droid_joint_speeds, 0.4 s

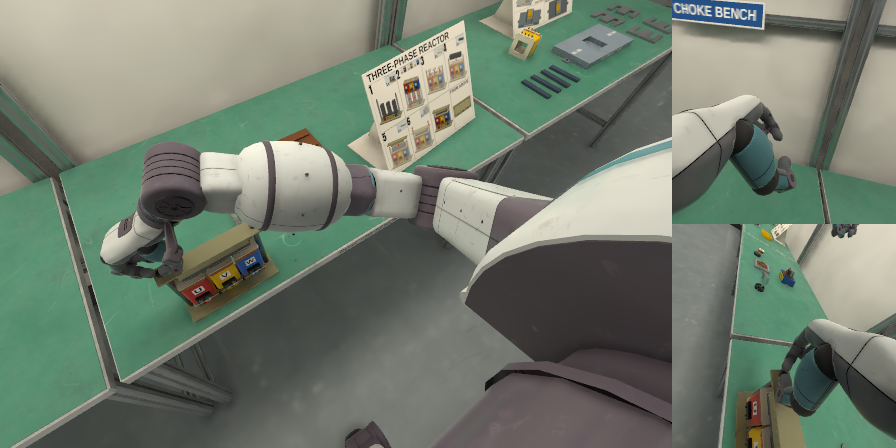R joints 53 29 -57 118 46 -74 9, 540 78 932, 0 0 -100, 50 86 0, 0, tips 24 43 134, 28 70 136, 9 56 87. L joints 100 83 -98 103 36 -14 99, 758 480 1145, 52 -52 -67, -84 -43 -32, 18, tips 24 -31 134, 25 -86 135, 8 -54 93. Torso joints 535. Base. Camera 128 -41 1500, 45 -32 -83, -58 -82 0

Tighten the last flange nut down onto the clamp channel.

[0.00, 0.00, 0.00, 0.00, 0.00, 0.00, 0.00, 0.95, -0.020, -0.008, 0.000, 0.016, 0.008, 0.000, 0.000, 0.000, 0.000, 0.00, 0.00, 0.00, 0.00, 0.00, 0.00, 0.00, 0.84, 0.000, 0.000, 0.000, 0.000, 0.000, 0.000, 0.000, 0.000, 0.000, 0.000, 0.000, 0.000, 0.000]
